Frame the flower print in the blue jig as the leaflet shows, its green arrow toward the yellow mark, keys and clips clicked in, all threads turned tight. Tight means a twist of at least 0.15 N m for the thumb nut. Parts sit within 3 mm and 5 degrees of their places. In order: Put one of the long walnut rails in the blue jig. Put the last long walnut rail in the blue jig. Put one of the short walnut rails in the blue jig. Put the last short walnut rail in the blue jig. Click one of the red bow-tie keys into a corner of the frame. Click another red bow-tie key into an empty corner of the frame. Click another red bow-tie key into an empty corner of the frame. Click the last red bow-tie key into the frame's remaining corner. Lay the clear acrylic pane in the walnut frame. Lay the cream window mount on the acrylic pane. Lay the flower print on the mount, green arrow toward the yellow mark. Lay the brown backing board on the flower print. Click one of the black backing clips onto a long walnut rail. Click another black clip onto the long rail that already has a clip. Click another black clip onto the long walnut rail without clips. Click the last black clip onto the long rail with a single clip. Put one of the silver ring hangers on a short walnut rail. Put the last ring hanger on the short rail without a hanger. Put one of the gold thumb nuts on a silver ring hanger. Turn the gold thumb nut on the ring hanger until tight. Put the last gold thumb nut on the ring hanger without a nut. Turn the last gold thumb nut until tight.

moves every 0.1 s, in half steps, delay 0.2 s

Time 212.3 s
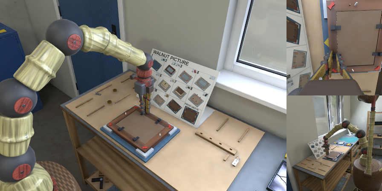C535 R500688481499600498433498426013e440563415

hold
hold
hold
R502494496
R513470489500494500500
R527450478500488500500
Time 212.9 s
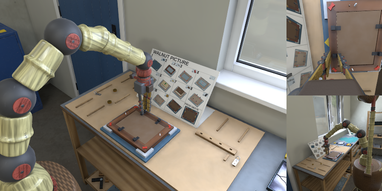C535 R500687481499600499433499426026e440562414

R557460455500474500503
R587486432500460500503
R601500421500454500503
R601500421500454500503
R600496423500454500503
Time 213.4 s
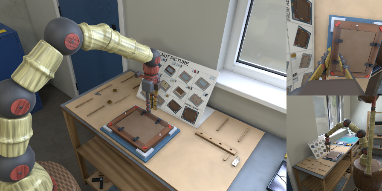C535 R511680472500600499448499415026e443561409

R598496422498454499500
R598498422499454497500
R598498422499454497500
R600496423499454497500
R599498425499454497500
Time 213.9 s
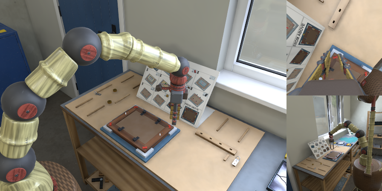C535 R539680451499600499488499401029e457566402

R597498426499454497500
R595496425499454497500
R597496424499454497500
R597498424498454499500
R597498426498454499500
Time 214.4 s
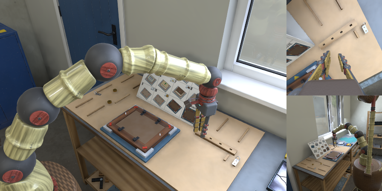C535 R566680431500600500530500405029e473575395

R594498427501456498500
R586496434501460498500
R569500443499466497500
R542510466499478497500
R519520485499490497500
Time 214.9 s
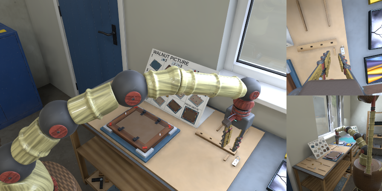C535 R592680411499600500566501425029e491594387

R504518497499496497500
R498514499
R496508500
R496506500
hold
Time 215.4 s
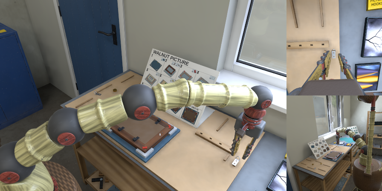C535 R599685406500600500574500433029e496602386

hold
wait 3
R496496500
R493496501
hold
hold
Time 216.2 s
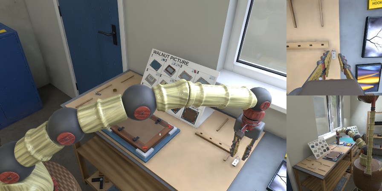C535 R599687406500600500574500433029e496602386

R496496500
hold
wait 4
R496516500
R496532500
R496534500
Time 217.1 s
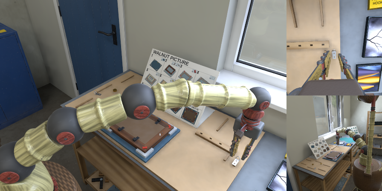C535 R598687407500600500574500433029e496602386

R497518501500498500500
R496508500
R496502500
R496500500
hold
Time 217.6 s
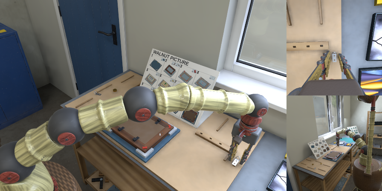C535 R598694407500600500574500433029e496604386

R496498500500500500484
hold
R498496499
hold
hold
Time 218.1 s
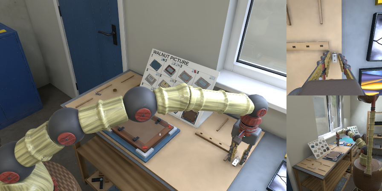C535 R598694407500600500574500433028e496605386

hold
hold
hold
hold
hold
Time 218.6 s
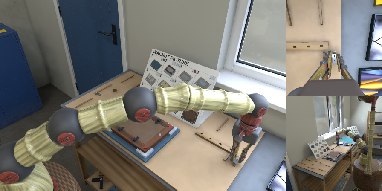C535 R598693407500600500574500433015e497605386

R496504500500500500497
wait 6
R496496500
hold
hold
hold
R496496500500500500513
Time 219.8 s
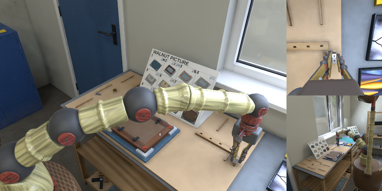C535 R598693407500600500574500433015e497605386

hold
hold
hold
hold
hold
R496492498
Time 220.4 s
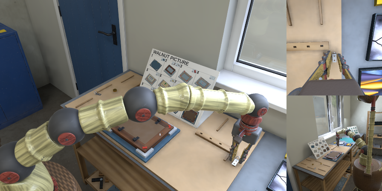C535 R598694407500600500574500433026e497605386

R496486498
R496478498
R496470500
R496468500
R496474500
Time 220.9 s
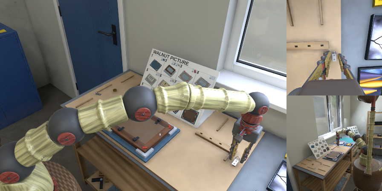C535 R598691407500600500574500433028e496604386

R496482498
R496488498
hold
R496494500
hold
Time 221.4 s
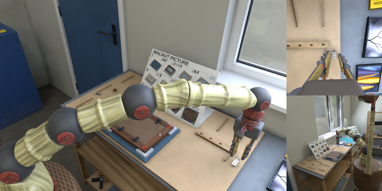C535 R598687407500600500574500433028e496602386

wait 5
R496516500
R496532500501498498500
R496534500
R496518500
R496508500
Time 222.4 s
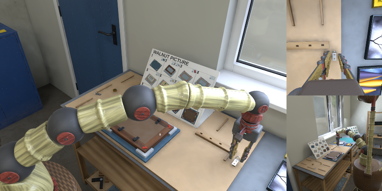C535 R598692407500600500575500434028e496603386

R496504500
hold
R496500498
R496498498500500500485
hold
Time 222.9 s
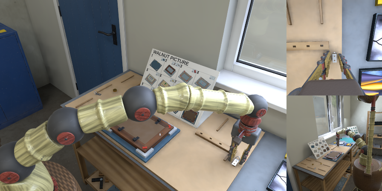C535 R598694407500600500575500434028e496604386

hold
hold
hold
hold
hold
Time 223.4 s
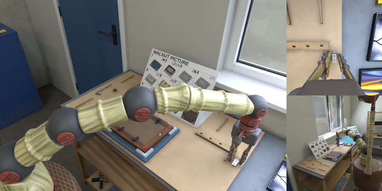C535 R598694407500600500575500434022e496604386

hold
hold
R496496500500500500490
hold
hold
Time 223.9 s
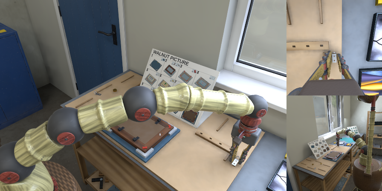C535 R598695407500600500575500434020e496604386

hold
hold
hold
R497460501
R492426503
R469416513
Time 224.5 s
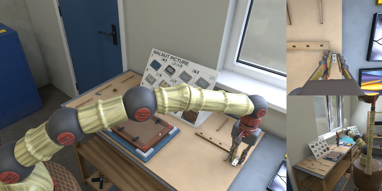C535 R598695407500600500575500434019e496604386

R437440526
R412466540
R396486550
R387496554
R387496554501502503500
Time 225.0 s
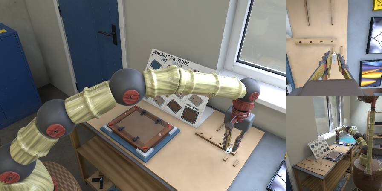C535 R587680412501600500575500434019e486587387

R386496552
R385496553
R387494554
R387494554
R387496554
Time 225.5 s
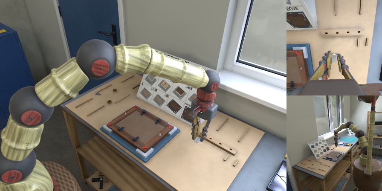C535 R557680427501600500574500433019e466568392

R388496552
R398496549
R414496541
R440500530502502501500
R461506518
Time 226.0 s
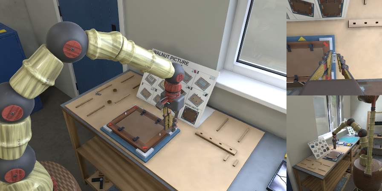C535 R527679441500600500574500433019e448558395

R480512508
R495512502
R498510499
R501504498
R498500499
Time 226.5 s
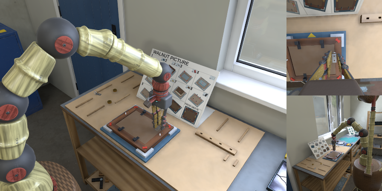C535 R518682446500600500574500432019e443557396

hold
R498496499
hold
hold
hold
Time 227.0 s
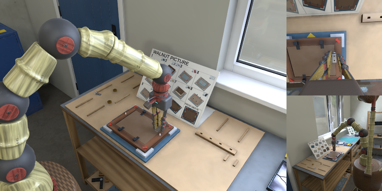C535 R518683446500600501574500432019e444557397

R501498498
hold
hold
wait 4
R506498492500498500500
R513500484497496501500
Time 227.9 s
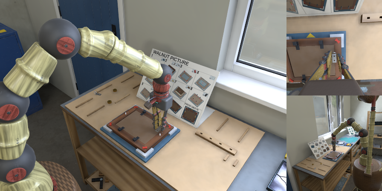C535 R518683445500600501574500432019e444557397

R513502484
R508502488500500500500
R503502495
R499502497
R498504499
